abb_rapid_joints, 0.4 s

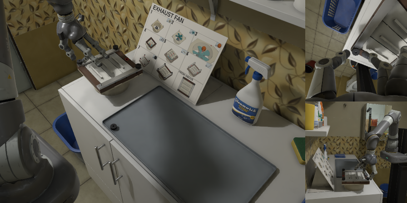R joints -55 39 -20 86 -6 68 86, 526 398 139, 1 -4 -100, 31 -95 4, 34, tips 0 -30 176, 30 123 158, 0 28 178, -30 124 157. Torso joints 782. Camera 26 -463 809, 53 47 -71, 65 -76 -2
MoveAbsJ [-55.2,39.1,-20.0,86.1,-6.4,67.9,86.2], vmax, fine, tool0;
g_MoveTo 34.1;
Set_thumb [0.0,-29.9,176.0];
Set_index [30.3,123.4,157.9];
Set_middle [0.0,27.6,177.8];
Set_ring [-30.3,124.2,157.2];
Set_torso [782.1];

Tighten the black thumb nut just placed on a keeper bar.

MoveAbsJ [-47.0,36.7,-8.1,87.9,-13.5,64.3,44.1], vmax, fine, tool0;
g_MoveTo 34.4;
Set_thumb [0.0,-29.7,175.9];
Set_index [30.3,124.4,156.7];
Set_middle [0.0,27.7,177.7];
Set_ring [-30.3,124.8,157.0];
